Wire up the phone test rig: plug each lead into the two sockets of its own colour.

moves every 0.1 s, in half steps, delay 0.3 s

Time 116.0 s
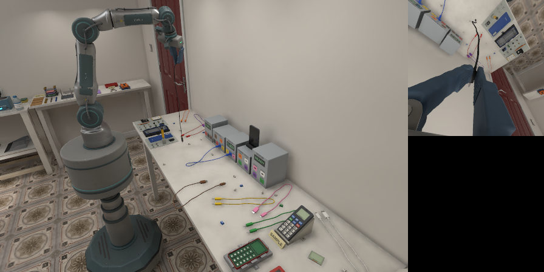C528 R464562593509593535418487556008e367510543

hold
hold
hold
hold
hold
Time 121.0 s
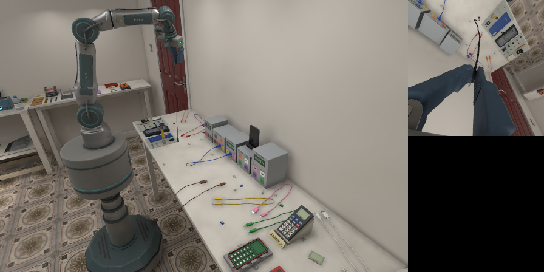C528 R464562593509593535418487556008e367510543

hold
hold
hold
hold
hold
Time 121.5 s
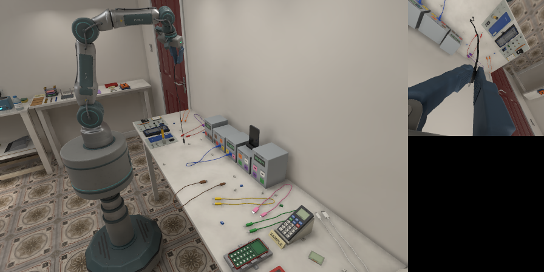C528 R464562593509593535418487556008e367510543

hold
hold
hold
hold
hold
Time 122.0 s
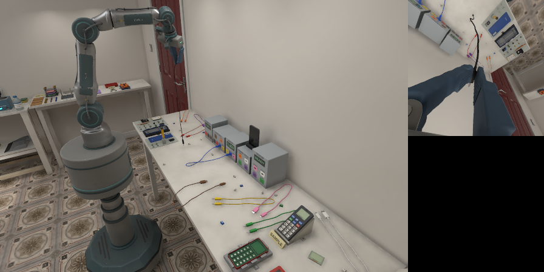C528 R464562593509593535418487556008e367510543

hold
hold
hold
hold
hold
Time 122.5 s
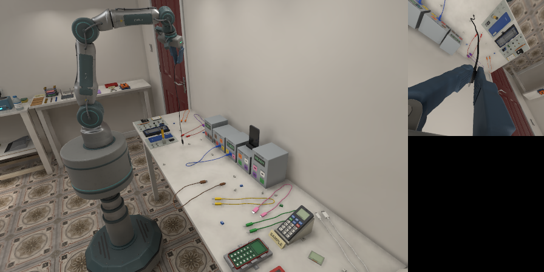C528 R464562593509593535418487556008e367510543

hold
hold
hold
hold
hold
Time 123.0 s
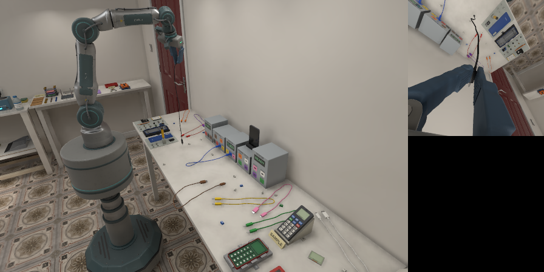C528 R464562593509593535418487556008e367510543

hold
hold
hold
hold
R474512490500504500500
